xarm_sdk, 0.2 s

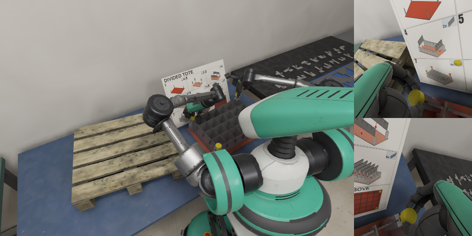R 613 -189 138, 2 -1 -100, 86 -51 3, 22, tips 15 27 124, 24 64 125, 6 64 125, -10 43 56, -22 42 51. L 521 127 116, 1 3 -100, -51 -86 -3, 22, tips 16 -27 124, 24 -63 125, 7 -65 125, -10 -43 56, -22 -42 51. Base. Camera -158 389 858, 67 -17 -72, -26 -97 -1
right.set_servo_cartesian([613.0, -188.8, 138.1, 178.4, 0.0, 59.2])
right.set_gripper_position(197)
right.move_thumb(15.3, 26.8, 124.0)
right.move_index(23.6, 64.4, 124.9)
right.move_middle(5.8, 63.6, 125.4)
right.move_ring(-10.1, 43.1, 55.6)
right.move_little(-22.0, 42.1, 51.1)
left.set_servo_cartesian([521.0, 127.0, 115.8, -178.2, 0.3, -30.9])
left.set_gripper_position(191)
left.move_thumb(15.6, -27.4, 123.8)
left.move_index(24.4, -63.2, 125.3)
left.move_middle(6.7, -64.6, 124.6)
left.move_ring(-10.1, -43.0, 55.8)
left.move_little(-22.0, -42.0, 51.1)
base.move(0.0, 0.0, 0.0)

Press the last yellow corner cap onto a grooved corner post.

right.set_servo_cartesian([613.1, -188.8, 138.1, 178.4, 0.0, 59.2])
right.set_gripper_position(66)
right.move_thumb(15.9, 47.4, 117.6)
right.move_index(22.2, 55.3, 122.2)
right.move_middle(5.2, 52.2, 121.3)
right.move_ring(-10.4, 42.5, 55.6)
right.move_little(-21.3, 41.3, 50.8)
left.set_servo_cartesian([521.4, 127.2, 108.7, -178.2, 0.2, -30.9])
left.set_gripper_position(58)
left.move_thumb(17.9, -47.4, 117.7)
left.move_index(22.4, -52.7, 122.1)
left.move_middle(6.2, -54.9, 120.8)
left.move_ring(-10.2, -43.3, 55.6)
left.move_little(-21.6, -42.0, 51.3)
base.move(0.2, 0.1, 0.0)
